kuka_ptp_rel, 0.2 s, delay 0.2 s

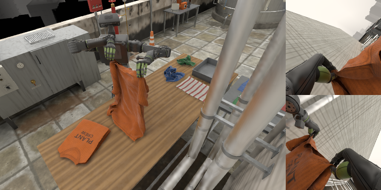R joints 114 6 -78 115 33 -102 75, 447 93 510, 74 -1 -67, 64 30 70, 0, tips 15 45 122, 22 60 125, 4 60 125, -13 54 121, -28 56 109. L joints 95 66 -73 94 68 -23 10, 641 314 505, 80 -13 -58, -51 37 -78, 0, tips 13 -40 125, 21 -49 125, 5 -51 125, -12 -47 122, -28 -49 109. Torso joints 460. Base. Camera 1466 420 1113, -72 -8 -68, -7 100 -4

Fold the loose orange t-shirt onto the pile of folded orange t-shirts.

R: PTP_REL {A1 2.22, A2 -2.66, A3 -3.03, A4 0.44, A5 3.19, A6 0.26, A7 5.50}
L: PTP_REL {A1 -1.99, A2 4.01, A3 -0.79, A4 2.80, A5 0.56, A6 2.42, A7 -0.48}
SET_torso({t1 0.8})
